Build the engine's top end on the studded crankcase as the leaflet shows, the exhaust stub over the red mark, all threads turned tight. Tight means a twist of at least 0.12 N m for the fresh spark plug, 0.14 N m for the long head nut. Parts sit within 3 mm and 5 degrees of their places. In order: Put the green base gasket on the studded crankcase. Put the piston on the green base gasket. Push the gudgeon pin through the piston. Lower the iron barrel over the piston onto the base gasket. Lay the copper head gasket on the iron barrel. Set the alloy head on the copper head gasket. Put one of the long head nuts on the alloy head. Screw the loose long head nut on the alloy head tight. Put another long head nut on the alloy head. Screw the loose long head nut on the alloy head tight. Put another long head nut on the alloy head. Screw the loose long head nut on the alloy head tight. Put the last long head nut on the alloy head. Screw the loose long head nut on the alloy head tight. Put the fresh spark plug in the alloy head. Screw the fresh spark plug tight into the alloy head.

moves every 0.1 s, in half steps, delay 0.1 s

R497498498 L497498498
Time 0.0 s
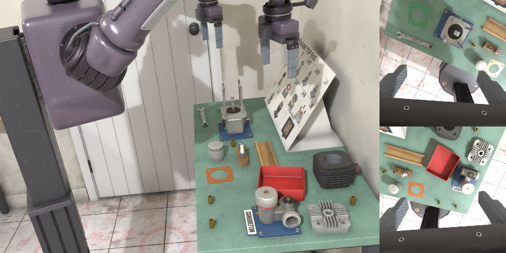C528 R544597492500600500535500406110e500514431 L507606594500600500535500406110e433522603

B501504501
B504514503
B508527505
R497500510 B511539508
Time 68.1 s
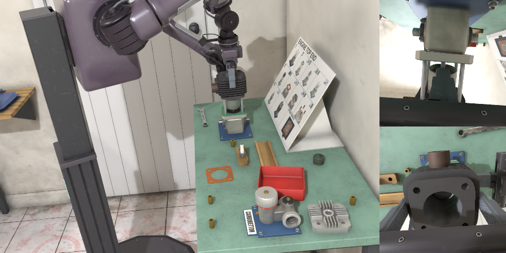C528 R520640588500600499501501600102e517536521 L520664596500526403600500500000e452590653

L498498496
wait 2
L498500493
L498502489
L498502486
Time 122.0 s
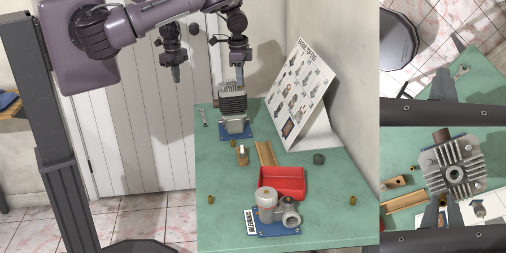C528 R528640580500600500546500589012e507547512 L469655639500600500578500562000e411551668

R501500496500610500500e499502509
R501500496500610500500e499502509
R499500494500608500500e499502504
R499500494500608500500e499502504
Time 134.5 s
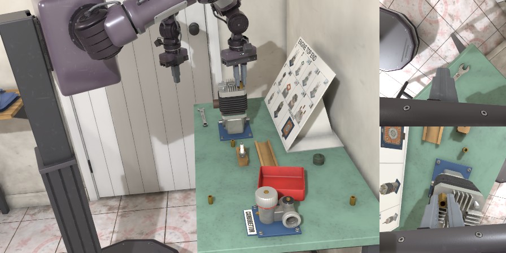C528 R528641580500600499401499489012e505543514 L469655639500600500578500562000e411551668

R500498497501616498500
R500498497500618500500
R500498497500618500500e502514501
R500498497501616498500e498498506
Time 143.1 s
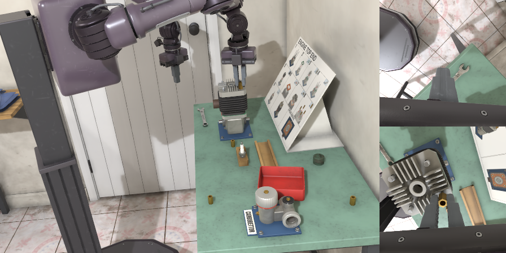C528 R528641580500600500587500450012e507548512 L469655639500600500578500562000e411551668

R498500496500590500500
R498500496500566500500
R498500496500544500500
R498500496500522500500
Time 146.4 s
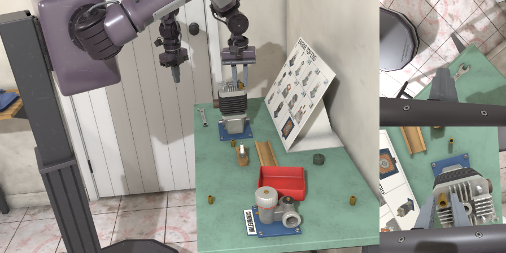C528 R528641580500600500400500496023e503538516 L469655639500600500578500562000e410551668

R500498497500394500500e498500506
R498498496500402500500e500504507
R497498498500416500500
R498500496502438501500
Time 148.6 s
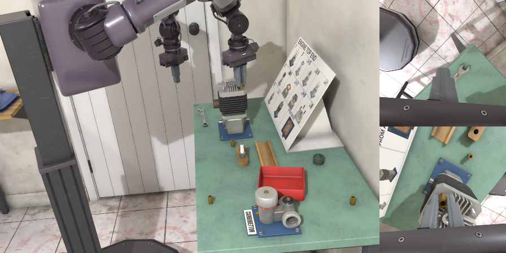C528 R528641580500600500406500465012e505542514 L469655639500600500578500562000e410551668

R500500497500612500500
R500500497500614500500
R500500497500614500500e504522501
R500500497500614500500e502510501
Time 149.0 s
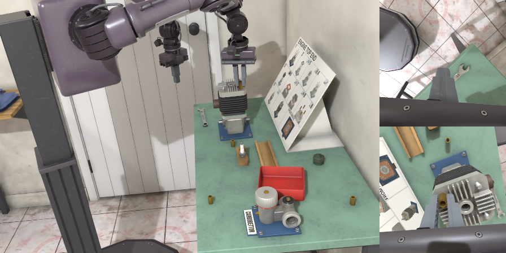C528 R528641580500600500418500557012e507548512 L469655639500600500578500562000e410551668

R500500497501614498500e499502504
R500500497501612498500e499502504
R500500497500612500500e498500506
R501500496500614500500e498498506
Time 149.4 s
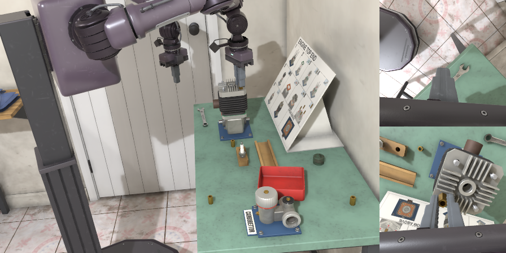C528 R528641580500600500479500598012e507548512 L469655639500600500578500562000e411551668

R501500496500614500500
R501500496500614500500e499502504
R501500496500614500500
R501500496500612500500e499502509
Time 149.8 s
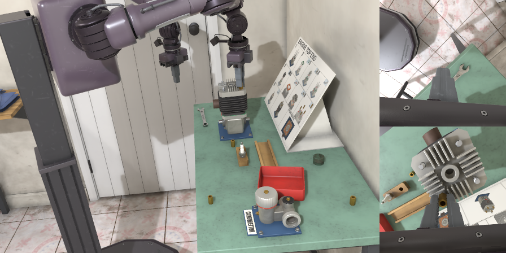C528 R528641580500600500561500579012e507549512 L469655639500600500578500562000e411551668

R501500496500612500500e497494508
R499500494500612500500e499502509
R499500494500602500500e499502509
R499500494500588500500
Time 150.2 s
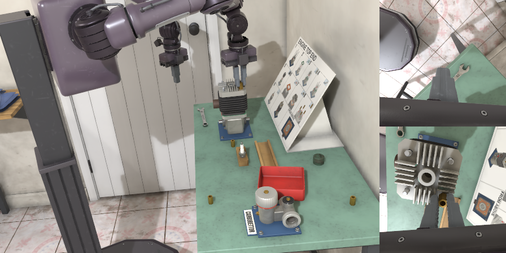C528 R528641580500600501600500507012e507548512 L469655639500600500578500562000e411551668

R499500494500572500500e500506507
R499500494499560502500e496496512
R499500494500548500500
R498500496500540500500
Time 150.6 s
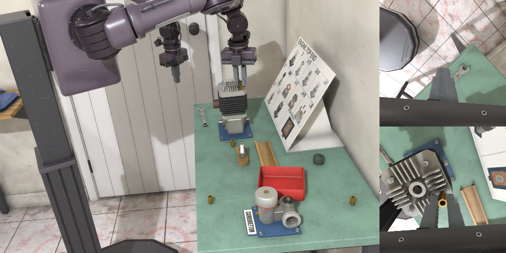C528 R528641580500600500591500458013e507548512 L469655639500600500578500562000e411551668

R500500497500532500500
R500500497500524500500
R500500497500514500500
hold
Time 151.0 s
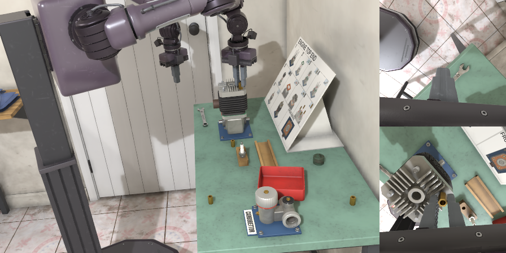C528 R528641580500600500580500439014e507550512 L469655639500600500578500562000e411551668

hold
R500500497500500500518
hold
R500498497
hold
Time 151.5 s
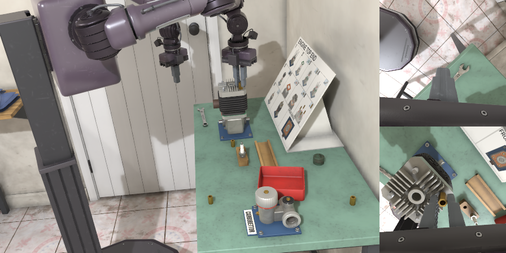C528 R528641580500600500579500439025e507550512 L469655639500600500578500562000e411551668

hold
hold
hold
hold
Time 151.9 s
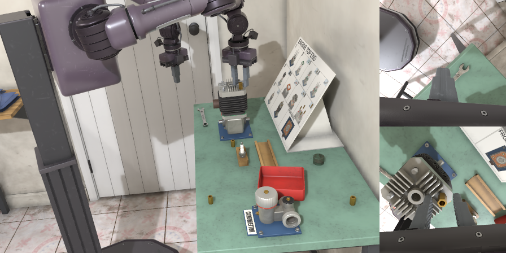C528 R528641580500600500579500439032e507549512 L469655639500600500578500562000e410551668

R498494496
R497478490e496476499
R493464482e494460488
R481474451e502470457
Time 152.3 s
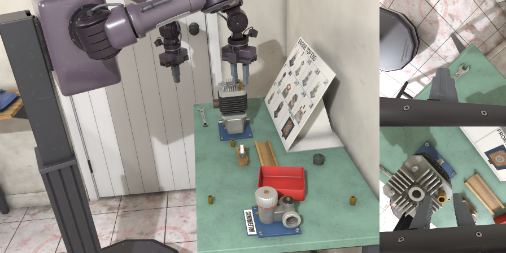C528 R528637579500600500579500439032e507545510 L469655639500600500578500562000e411551668

R468496418500502500500e509488423
R464512397
R461520390
R458524391
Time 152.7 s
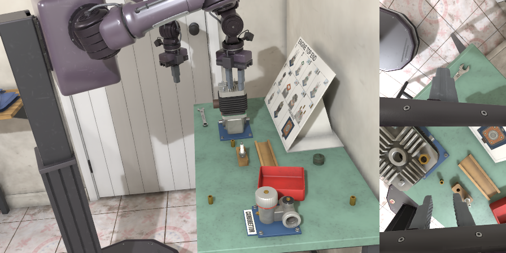C528 R520639558500600500579500438032e508544489 L469655638500600500578500562000e411551668

R459526393
R459530393e481512407
R458532395500502500500
R459534396
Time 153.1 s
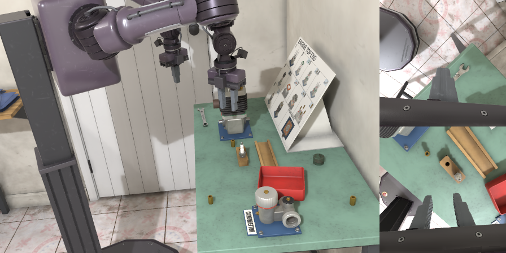C528 R512645535500600501578500438032e504547467 L469655639500600500578500562000e411551668

R460536395
R460538395
R461540397
R460544399499502502500e429548414
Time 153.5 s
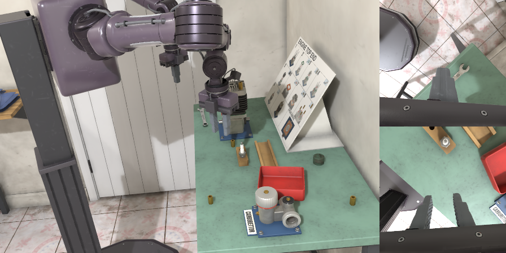C528 R503654512500600501578500438032e492554445 L469655638500600500578500562000e411551668

R461546400e417554417 Le503502500
R463550404e410542427
R465552412e415526443
R471554427498502499500
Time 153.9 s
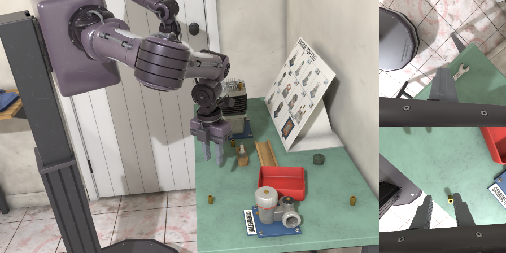C528 R495665491499600501578501437032e472564428 L469655638500600500578500562000e411551668

R478554445
R486550468
R495542486
R498524496
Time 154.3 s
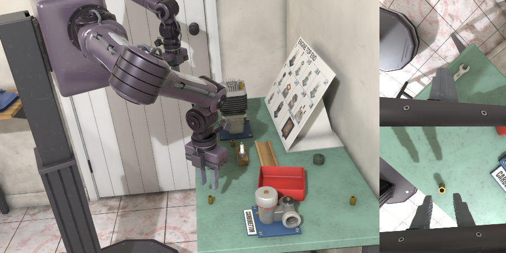C528 R493677483500600500577500436032e468565426 L469655638500600500578500562000e411551668

hold
hold
R497498500
R499500502500502500500
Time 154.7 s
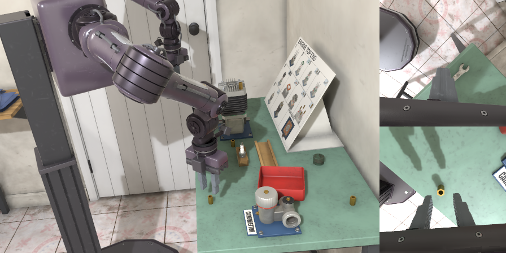C528 R493677483500600500577500436032e468565426 L469655638500600500578500562000e411551668

R496510505500512500500
R495518506500522500500
R496526505500520500500
R499530502500512500500
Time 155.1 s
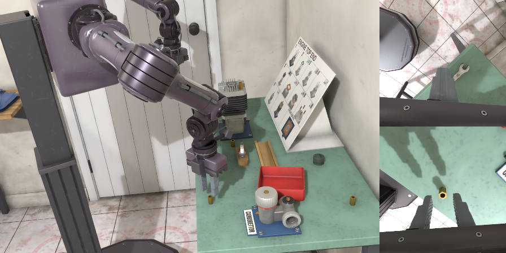C528 R492681484499600500569500427032e472565428 L469655638500600500578500562000e411551668

R497528500e516508512
R497520500e510512507
R496510499e506506505
hold
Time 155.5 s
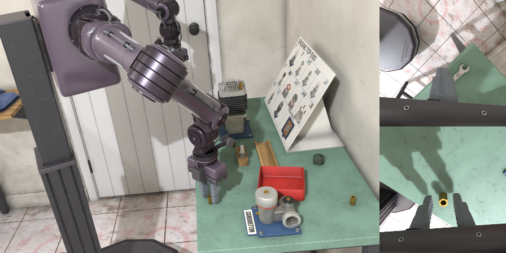C528 R492686484499600500567500426032e474567430 L469655638500600500578500562000e411551668

hold
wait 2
R499500502
R498500503
R498498503
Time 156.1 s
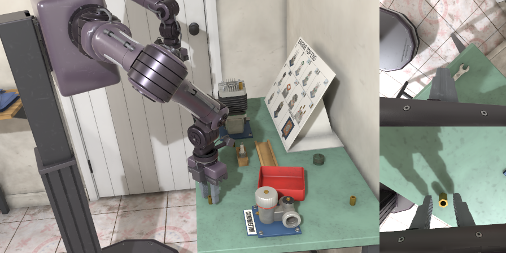C528 R492686484499600500567500426032e475567430 L469655638500600500578500562000e411551668

hold
hold
hold
R497498500501500498468
hold
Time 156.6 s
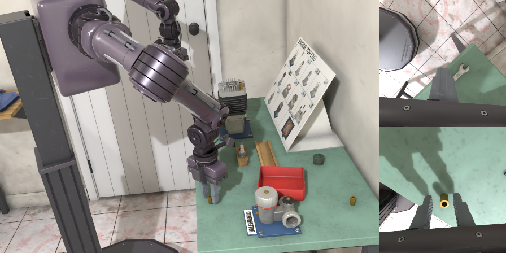C528 R492686484500600500567500426032e474567430 L469655638500600500578500562000e411551668

R498500499
hold
hold
hold
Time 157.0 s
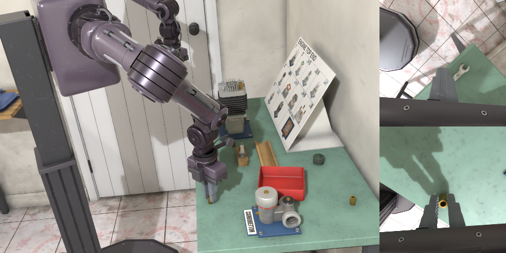C528 R492686484500600500567500426013e474567430 L469655638500600500578500562000e411551668

R497486500498498499500
R498466503498492499500
R492450514500474500500
R484446533500452500500
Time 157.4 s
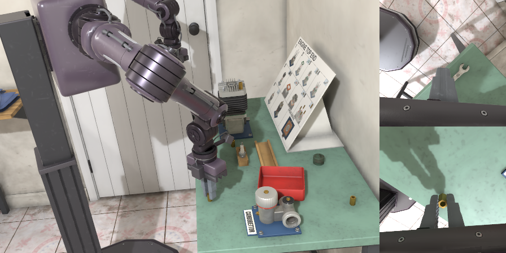C528 R492682485500600500571500430012e472566428 L469655638500600500578500562000e411551668

R478448551500434500500
R475450561499422502500
R479454566499418502500
R482460566500418500500e561498545
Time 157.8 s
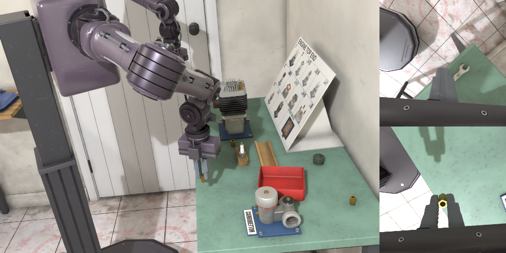C528 R488670496500600500597500475012e478566433 L469655638500600500578500562000e411551668

R485462565500418500500e566496553
R486464564500416500500e566492555
R487468562500416500500e563490563
R492468561500418500500
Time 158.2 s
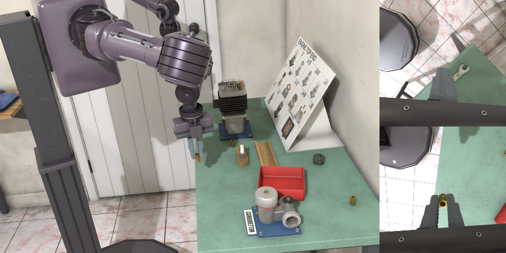C528 R485662511500600500592500539012e492564445 L469655638500600500578500562000e411551668

R494470562500418500500
R495470561500418500500
R496472559500418500500
R499472559502418501500e533472566
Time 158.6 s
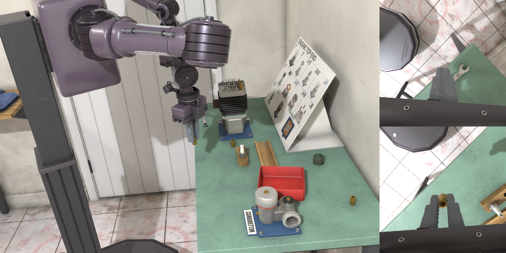C528 R484656524500600500551500586012e502562460 L469655639500600500578500562000e411551668

R502472558503418500500e528452570
R505474558501416498500e524454569
R508474557500416500500
R506474559502418501500
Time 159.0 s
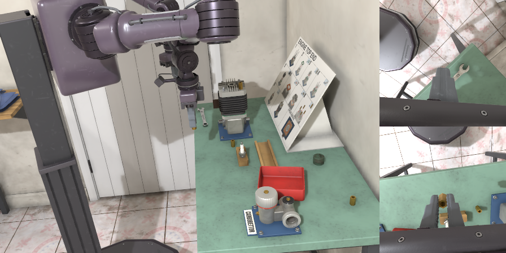C528 R485650537500600500489500599012e508553475 L469655639500600500578500562000e411551668

R508474557502418501500
R510474557501416498500e502454566
R514476555501416498500e497446562
R518474557501416498500e494460555
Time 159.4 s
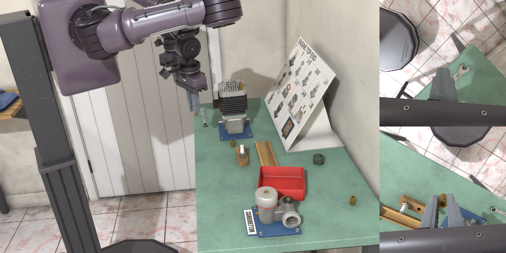C528 R488644552500600500427500568012e508545488 L469655639500600500578500562000e411551668

R519476559500416500500e494472555
R520476557500416500500
R523476556502416501500
R526476556503416500500
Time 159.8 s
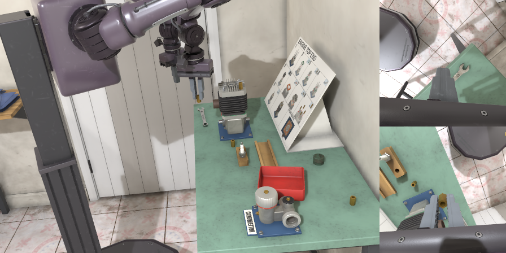C528 R492639566499600500401499511012e507539499 L469655639500600500578500562000e411551668

R530476557501416498500
R532478558501416498500
R535478560500416500500
R540478561500416500500
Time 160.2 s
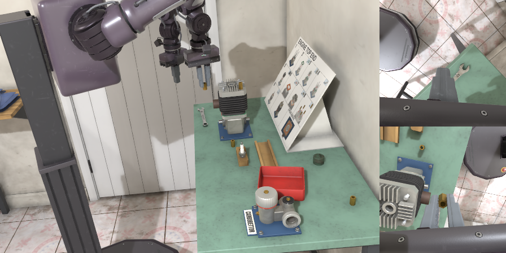C528 R499635577500600500410500456012e503534511 L469655639500600500578500562000e411551668

R545480560501418498500
R549484558501422498500
R545492550501432498500
R536506536503448500500
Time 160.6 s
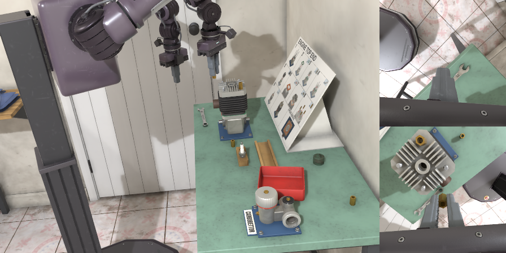C528 R509631591500600500451500413012e497531523 L469655639500600500578500562000e411551668

R523518519501470498500
R509524504500488500500
R501520498
R498512496
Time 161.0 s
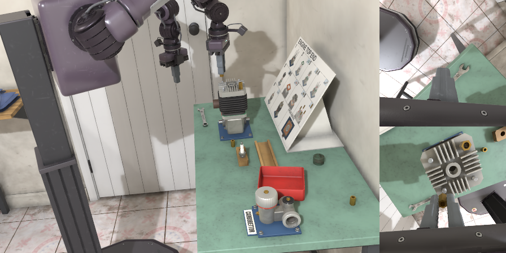C528 R513635596500600500469500405012e496534528 L469655639500600500578500562000e411551668

R498504496
hold
hold
hold
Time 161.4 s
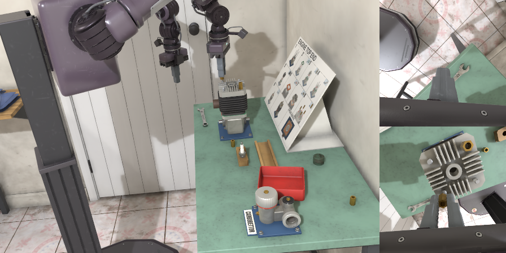C528 R513636596500600500469500405012e496534528 L469655639500600500578500562000e411551668

hold
R499498494
R499498492
hold
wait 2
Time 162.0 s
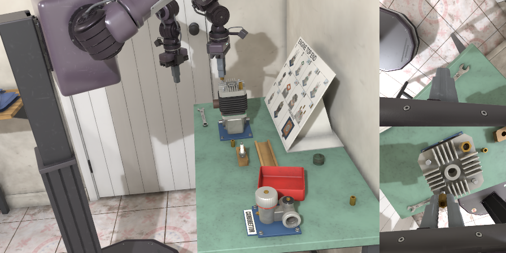C528 R513636595500600500469500405012e497534527 L469655639500600500578500562000e411551668

R498502499
R497504498
R498504496
R498506496
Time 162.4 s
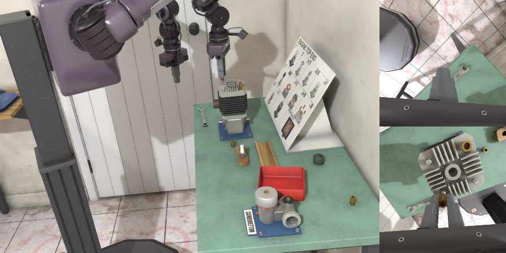C528 R513637595500600500469500405012e497534527 L469655639500600500578500562000e411551668

R500506497
R500506497
hold
hold
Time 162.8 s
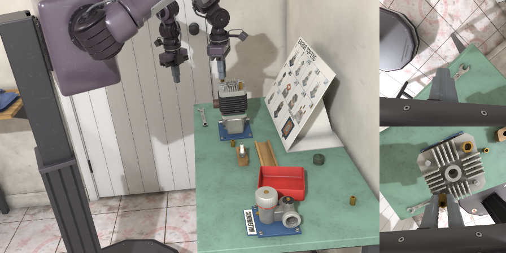C528 R513639595500600500469500405012e497535528 L469655639500600500578500562000e411551668

hold
R498502496500524500500
R497504498500552500500
R497506498500580500500
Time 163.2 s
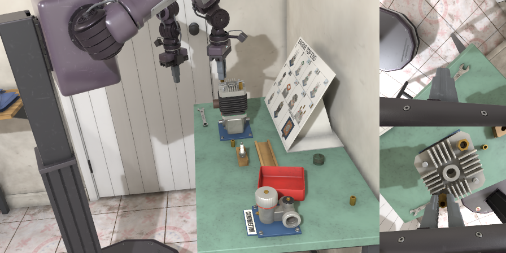C528 R513639595500600500451500413012e498537527 L469655639500600500578500562000e411551668

R498504499502600501500
R498502499502608501500
R498500499500608500500
R500500500500608500500
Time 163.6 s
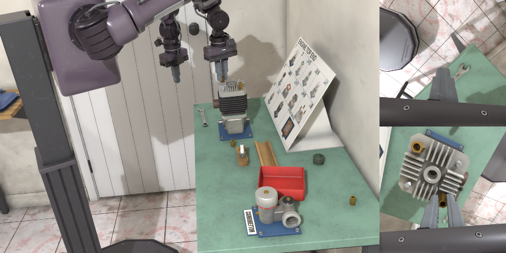C528 R513640595500600500404500473012e501544526 L469655638500600500578500562000e411551668

R500500500500608500500
R500500500501610498500e503514500
R500500500501610498500e499500502
R502500501500608500500e498504506
